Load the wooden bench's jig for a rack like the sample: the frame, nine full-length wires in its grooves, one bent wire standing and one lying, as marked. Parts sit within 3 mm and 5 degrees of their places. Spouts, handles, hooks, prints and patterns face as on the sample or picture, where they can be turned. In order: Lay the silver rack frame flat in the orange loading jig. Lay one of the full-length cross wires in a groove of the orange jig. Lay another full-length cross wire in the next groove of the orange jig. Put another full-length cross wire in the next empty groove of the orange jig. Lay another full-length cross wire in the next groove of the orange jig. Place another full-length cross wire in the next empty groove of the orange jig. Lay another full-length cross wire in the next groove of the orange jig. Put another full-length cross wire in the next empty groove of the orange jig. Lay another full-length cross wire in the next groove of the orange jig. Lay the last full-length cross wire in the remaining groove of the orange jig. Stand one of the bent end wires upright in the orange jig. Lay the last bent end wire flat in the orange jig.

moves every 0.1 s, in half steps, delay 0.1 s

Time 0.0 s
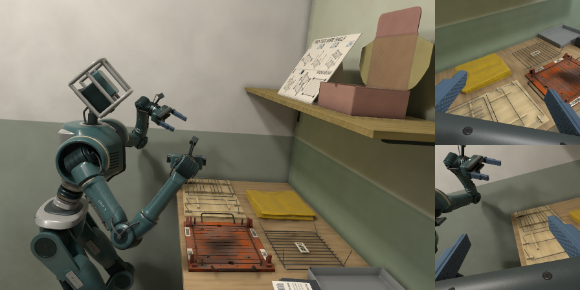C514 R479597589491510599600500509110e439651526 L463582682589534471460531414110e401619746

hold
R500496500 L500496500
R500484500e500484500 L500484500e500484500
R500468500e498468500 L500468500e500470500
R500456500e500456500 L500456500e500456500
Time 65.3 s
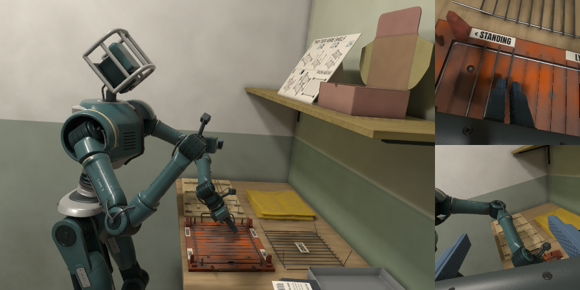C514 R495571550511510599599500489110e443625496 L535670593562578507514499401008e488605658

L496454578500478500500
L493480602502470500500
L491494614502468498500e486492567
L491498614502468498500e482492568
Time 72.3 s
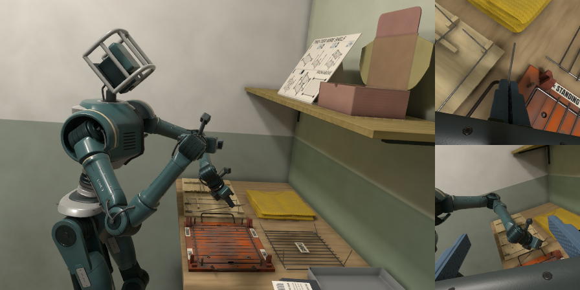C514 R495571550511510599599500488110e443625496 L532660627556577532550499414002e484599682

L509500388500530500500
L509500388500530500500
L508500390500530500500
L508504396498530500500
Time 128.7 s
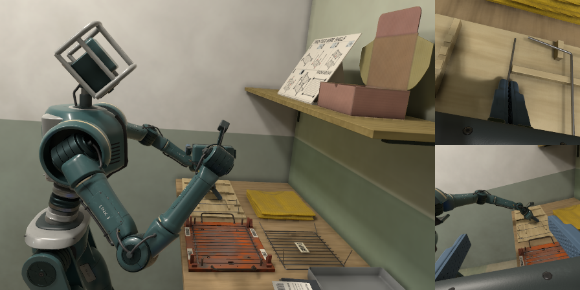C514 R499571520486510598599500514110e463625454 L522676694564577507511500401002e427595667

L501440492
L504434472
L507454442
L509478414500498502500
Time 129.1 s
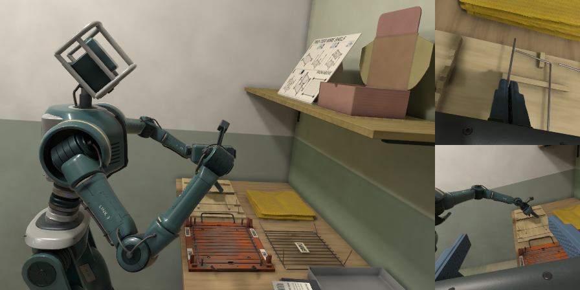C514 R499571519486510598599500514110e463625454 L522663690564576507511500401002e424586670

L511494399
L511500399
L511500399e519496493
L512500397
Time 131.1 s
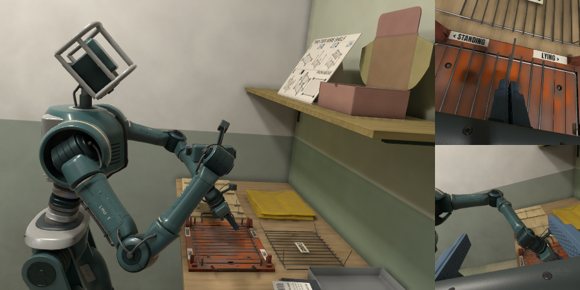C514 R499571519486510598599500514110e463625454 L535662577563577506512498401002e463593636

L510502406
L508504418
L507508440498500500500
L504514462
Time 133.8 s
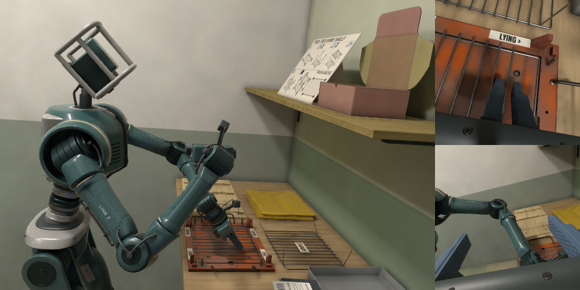C514 R499571519486510598599500514110e463625454 L537668556563578507513498401012e469599614

L491476590
L489490601500500498500e471480585
L489496601e468478578
L489498601
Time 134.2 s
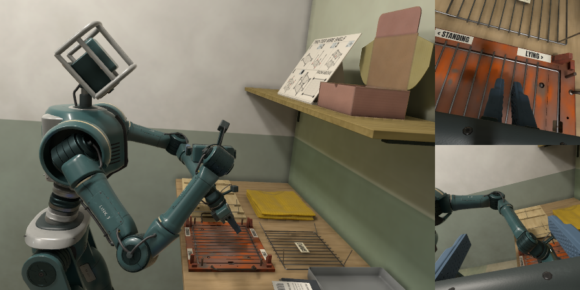C514 R499571520486510598599500514110e463625454 L535661574564577507513498401012e465593631

L489498601502500498500
L488498603
L488498603e450484563
L489498601e449478559
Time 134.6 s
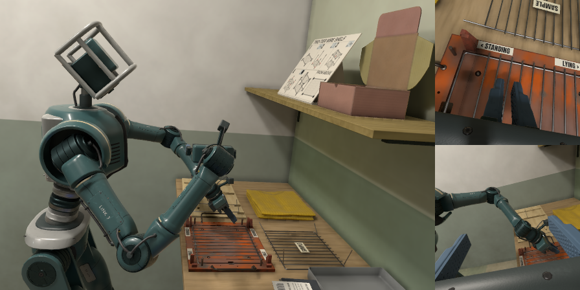C514 R499571519486510598599500514110e463625454 L533660596565576508513499401012e455590647

L487498599e448482553
L489496599500500498500e446488547
L489498601e447484543
L487498601502498498500e448486537
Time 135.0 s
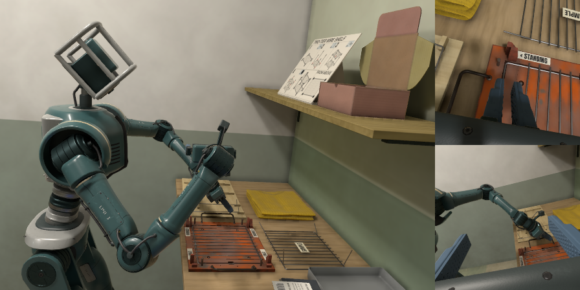C514 R499571519486510598599500514110e463625454 L530659619565575508513499401012e443586659

L489496601e449488533
L489498601500500498500e451482529
L489498601
L489496601
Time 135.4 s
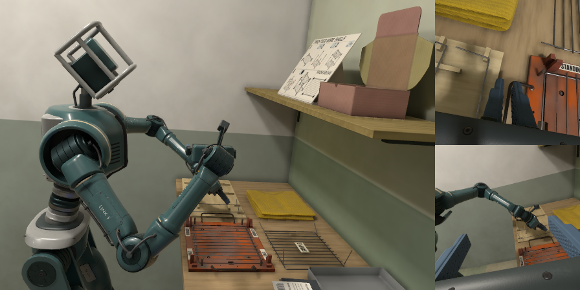C514 R499571519486510598599500514110e463625454 L527659641566574508513499401012e432583667

L489496601
L488498591500500498500
L490502581e483488508
L493508560
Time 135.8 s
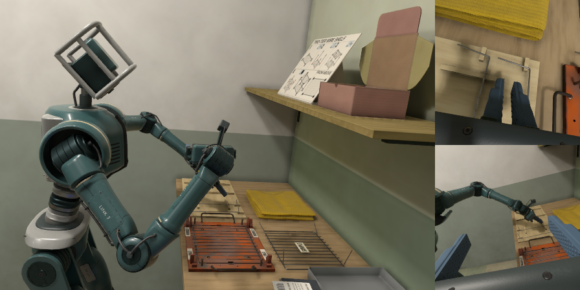C514 R499571519486510598599500514110e463625454 L525658663567574508513499401012e424581670

L496512538502500500500
L497510518
L499504506
hold
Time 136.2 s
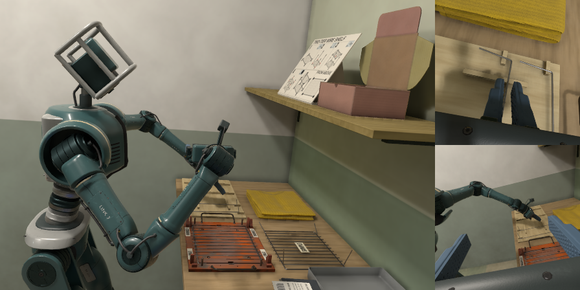C514 R499571519486510598599500514110e463625454 L524660673568573509513500401012e423580671

hold
L489516494500500502500
L479532489499500506500
L475542488499500508500
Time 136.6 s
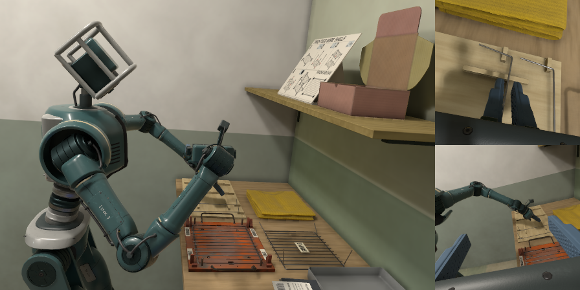C514 R499571519486510598599500514110e463625454 L522662672567574509513500401012e423580671

L477548489499500506500
L487542494
L496530499
L498518500
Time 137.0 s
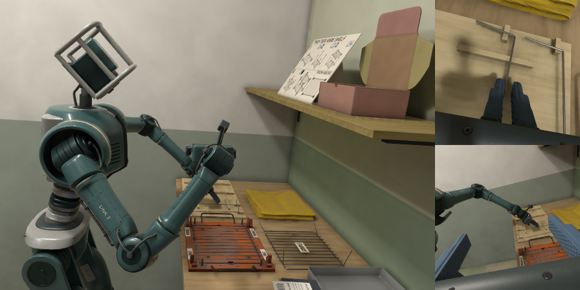C514 R499571519486510598599500514110e463625454 L518672670564576509513500401012e423584670

L500506500
hold
hold
hold
L500500500500500500488
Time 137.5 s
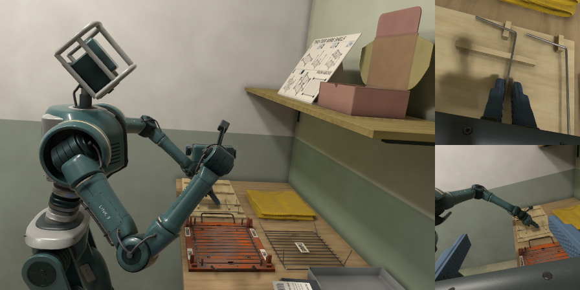C514 R499571519486510598599500514110e463625454 L518673670564576509513500401012e424585670

hold
hold
hold
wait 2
L500480500
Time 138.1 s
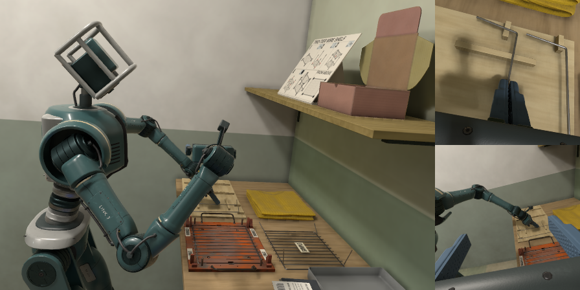C514 R499571519486510598599500514110e463625454 L518673670564576509513500401002e424585670

L501456496e491468507
L503436478e487466508
L507434455
L509456427498500502500
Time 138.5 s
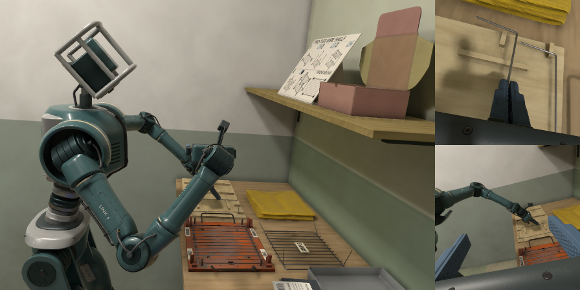C514 R499571519486510598599500514110e463625454 L519665668564576509513500401002e422581671

L513480403
L516494393e539508486
L516498391e550508479
L514498391e552510476
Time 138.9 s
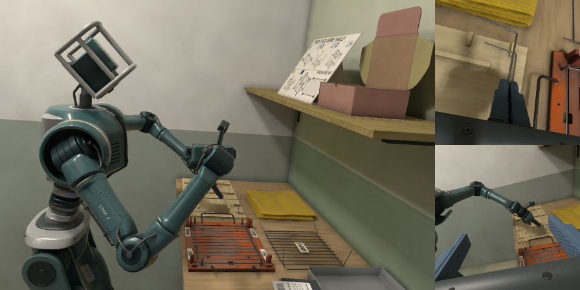C514 R499571519486510598599500514110e463625454 L521658648563577508513499401002e425580670

L514500391e557510470
L514498391498500500500
L514498393
L513500401
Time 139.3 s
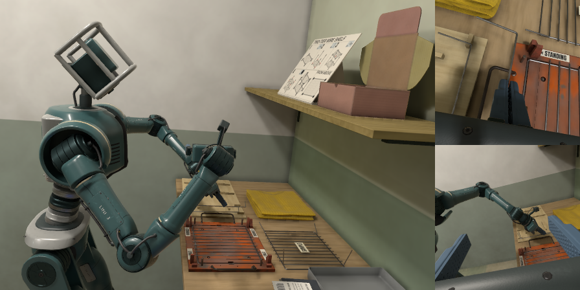C514 R499571519486510598599500514110e463625454 L524658624563577507513499401002e438583663

L514502409e556514454
L508510432e542510462
L504514458
L503510480
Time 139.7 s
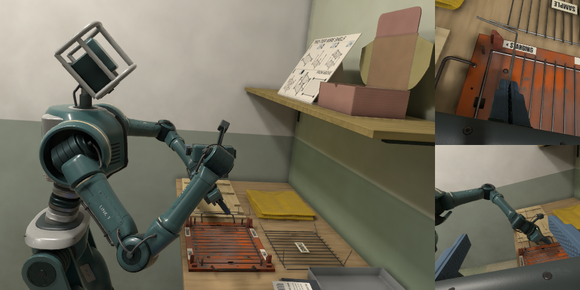C514 R500571519486510598599500514110e463625454 L527659605563577507514498401002e449586654

hold
hold
L498500500500500502500
hold
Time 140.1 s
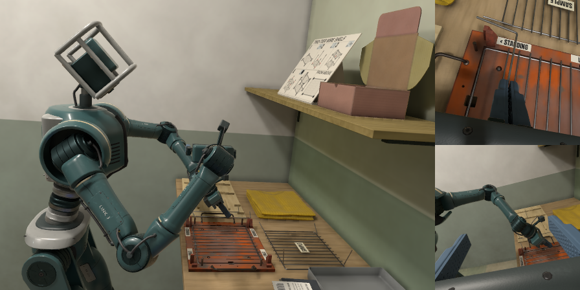C514 R499571519486510598599500514110e463625454 L527660602563577507513498401002e450587653

L500500500
L500502500
L500514498
L499528496
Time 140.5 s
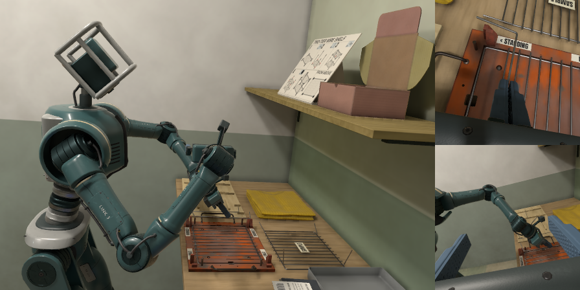C514 R499571519486510598599500514110e463625454 L527661602562578507513498401002e451587653

L498536498
L498536502
L497534508
L496532512
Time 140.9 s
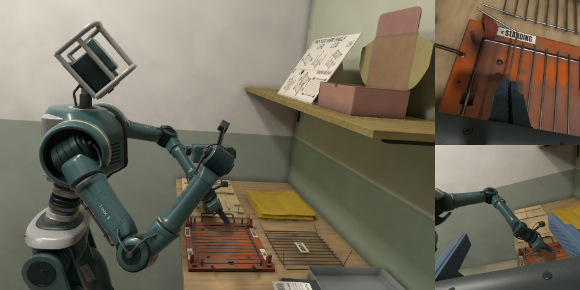C514 R499571519486510598599500514110e463625454 L527668602562578507514498401002e451592651

L497528518
L496526524e493506505
L496518526e493500507
L498512524e491500509
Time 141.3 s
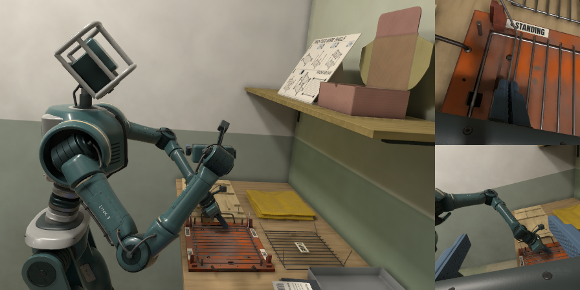C514 R499571519486510598599500514110e463625454 L526675606562578507513498401002e450594652

L500508516e493500507
L499502508500500500510
L500500502500500498507
hold
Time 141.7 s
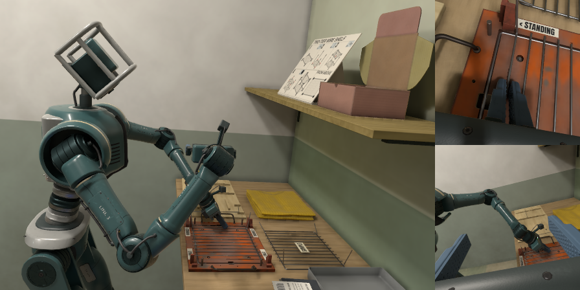C514 R499571519486510598599500514110e463625454 L526676609562578507514498401011e448594653

hold
hold
hold
L500480500500500502504
L500458502
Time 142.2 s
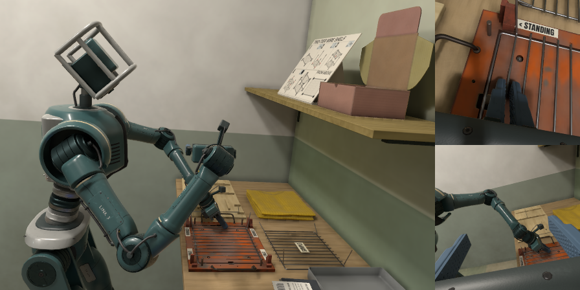C514 R499571519486510598599500514110e463625454 L526676609563578507513498401008e448595653

L502438516500498498500
L501434535e477460529
L498450566502498498500e464460537
L496472590503498496500e454470540
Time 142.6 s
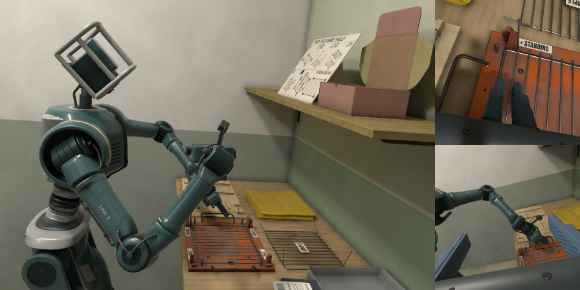C514 R499571519486510598599500514110e463625454 L526662615563577508514498401012e445588658

L497486599501498496500
L499492601501496496500
L500494597503496494500
L498498581
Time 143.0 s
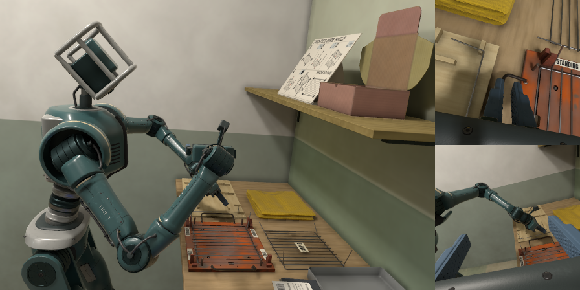C514 R499571519486510598599500514110e463625454 L525659637566575510517499401012e434583666

L499506561
L500512538500498498500
L499510518e500498500
hold
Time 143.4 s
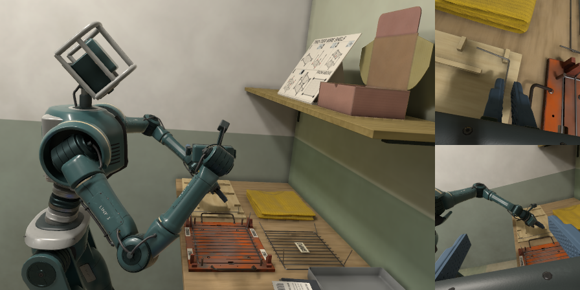C514 R499571519486510598599500514110e463625454 L525661649567573512518500402012e428583668

hold
hold
L488514496499500504500
L477530490499500506500
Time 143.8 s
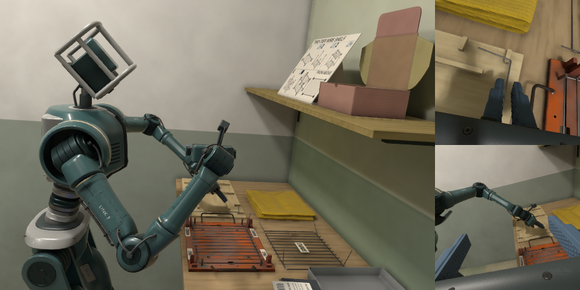C514 R499571519486510598599500514110e463625454 L525661649567573512518500402012e429583668

L473544490499500506500
L477548490499502506500
L486542496
L496530499500500502500
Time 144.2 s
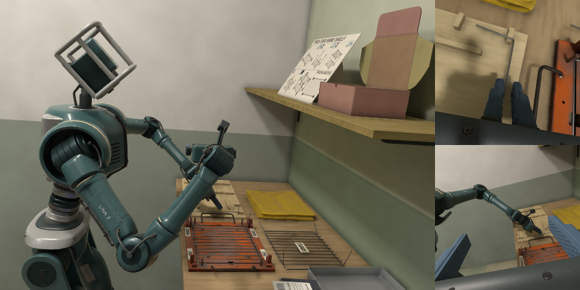C514 R499571519486510598599500514110e463625454 L520670647563577511517500401012e429586668

L500516500
L500506500
hold
hold
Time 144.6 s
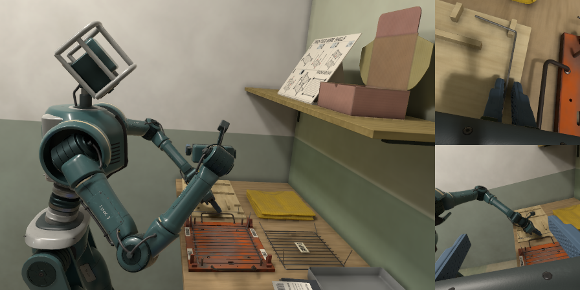C514 R499571519486510598599500514110e463625454 L519674647563577511517500401012e430588667

L500500500500500500488
hold
hold
hold
hold
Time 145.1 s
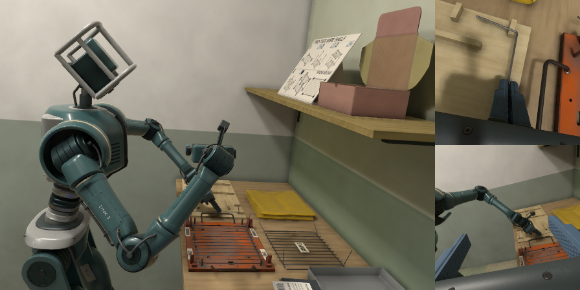C514 R499571519486510598599500514110e463625454 L519674647563577511517500401002e430588667

hold
L500478498
L501456496500502500500
L500442490500512500500e488464510
L499440478500522500500
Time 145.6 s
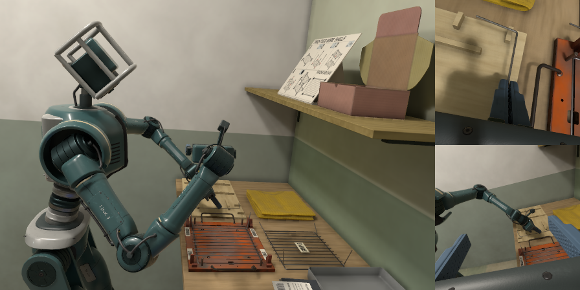C514 R499571519486510598599500514110e463625454 L519667646563577510515500401002e428586668

L499454469500530500500
L497472465500536500500
L495484463500538500500
L496490461500536500500
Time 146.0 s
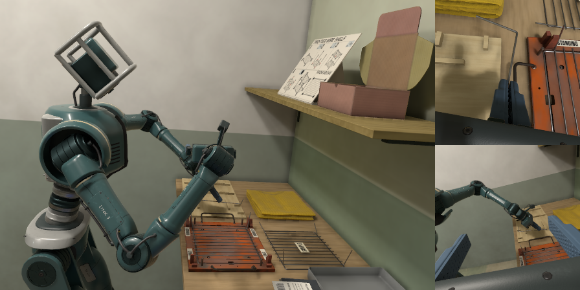C514 R499571519486510598599500514110e463625454 L519658639564577494491500400002e425579670

L495494463500536502500e504494499
L495496463500538502500e500502500
L493496463500538500500e506494499
L493496463498538500500e509490497
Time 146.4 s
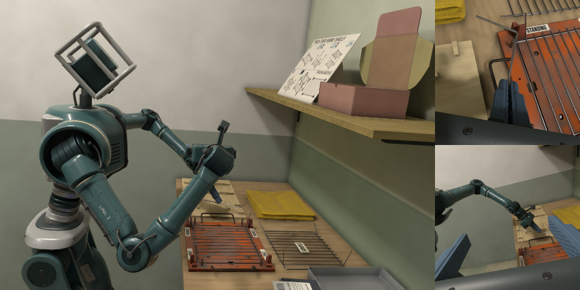C514 R499571519486510598599500514110e463625454 L518657631560577477464500407002e426577670

L493494463498538500500
L493494463500538500500
L492496462500538500500
L492494462500538500500
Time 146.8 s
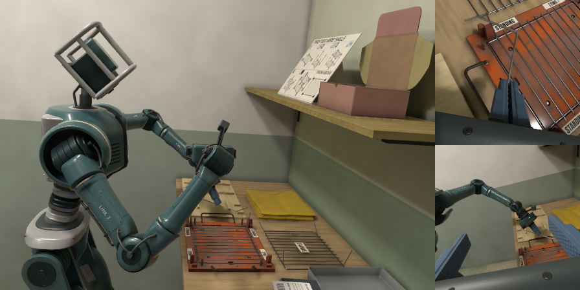C514 R499571519486510598599500514110e463625454 L517655623551576461439500420002e427577669

L492494462500538500500
L493494465500538500500
L493494467498538500500
L491494466498538500500
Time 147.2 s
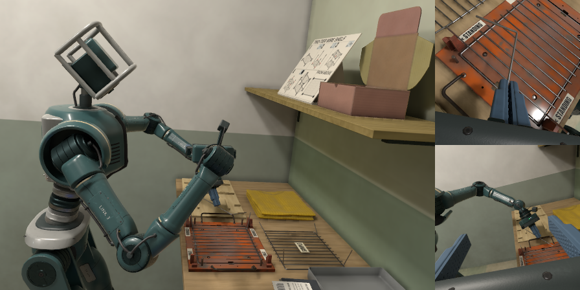C514 R499571519486510598599500514110e463625454 L515654615538576448419500441002e430581668

L491496466500538500500
L491494466500538498500
L491494466500536500500
L491494468500536500500
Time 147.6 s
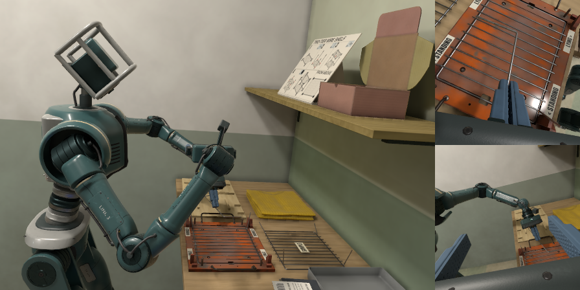C514 R499571519486510598599500514110e463625454 L513653607522576439406501466002e434584665

L491496468500536500500
L493494469500536500500
L491494468500538500500
L491494468500536500500
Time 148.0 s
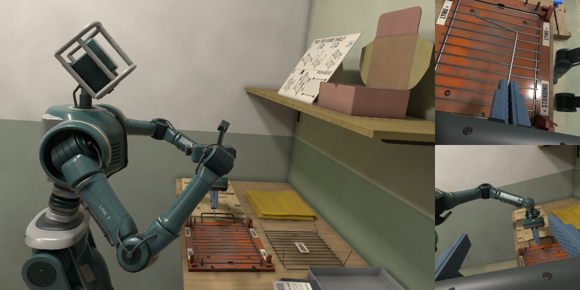C514 R499571519486510598599500514110e463625454 L511652600504576435400501494002e441586661

L490494470500536500500
L492494471500536500500e539496467
L494496473500534500500
L493496477500530500500
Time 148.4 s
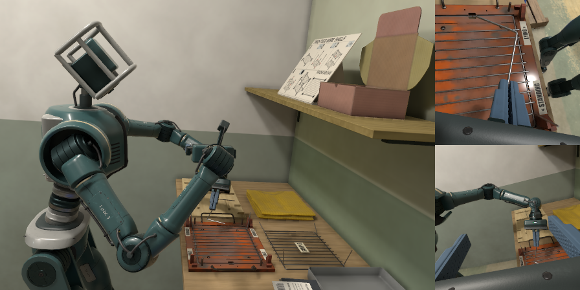C514 R499571519486510598599500514110e463625454 L509650593487576436402501522002e449586655

L494496483500524500500
L496496487500516500500
L497498491500508500500
hold
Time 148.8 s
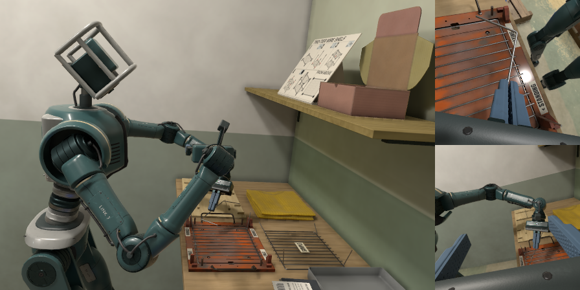C514 R499571519486510598599500514110e463625454 L508650589476576439407501537002e454586649

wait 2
B500501499
B500503495
B500507489
B499511483
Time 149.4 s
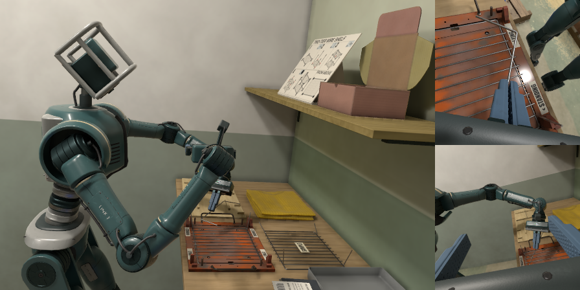C514 R499571519486510599599500514110e462625454 L508650589476576439408501538002e455586649

B499514477
B499517472
B500520467
B500523462
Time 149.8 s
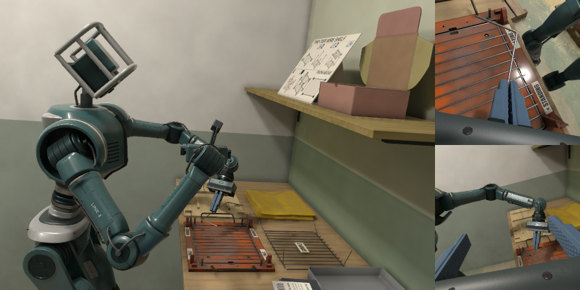C514 R497571518493510599600500507110e455625455 L510650587472576441410501544002e461586651

B499526458
B499528454
B499530450
B500533446
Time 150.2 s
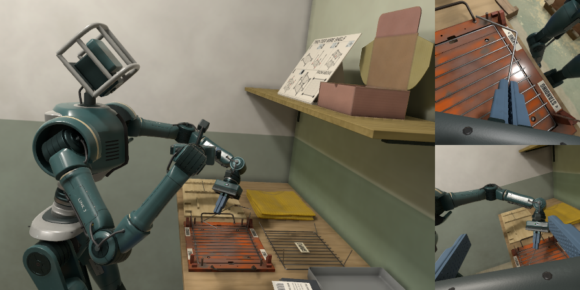C514 R492571516506510599600500494110e443625459 L514650583465576445417501555002e473586652

B500534444
B500535441
B499536440
B499537439
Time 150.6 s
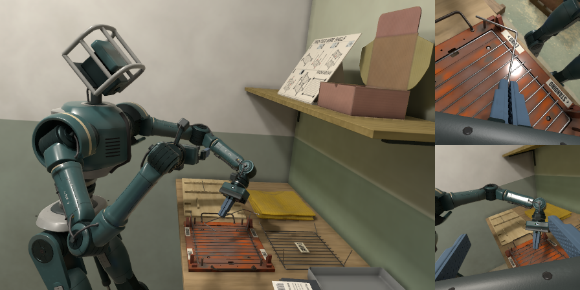C514 R484571514523510597597500477110e426625466 L518650576456576452428501569002e490586651

B500539437
B500539437
L502500500 B500538438
B500537438
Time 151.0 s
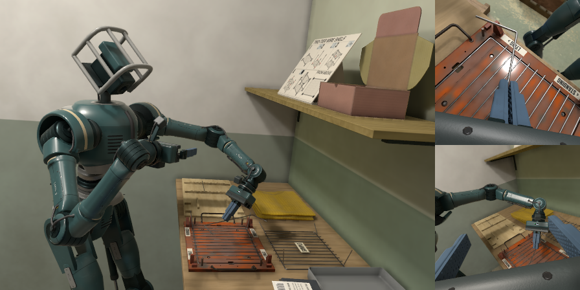C514 R476571514541510591591500459110e410625478 L521650568447576462442501582002e508586647

B500536439
B499535442
B499534444
B500533447
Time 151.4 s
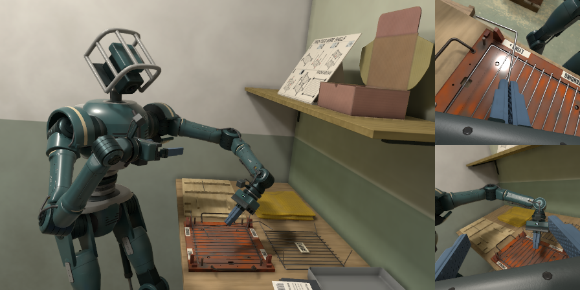C514 R468571514557510581582500442110e396625492 L523650559441576472459501591002e524586639

B500531449
B499528453
B499525458
B499523463
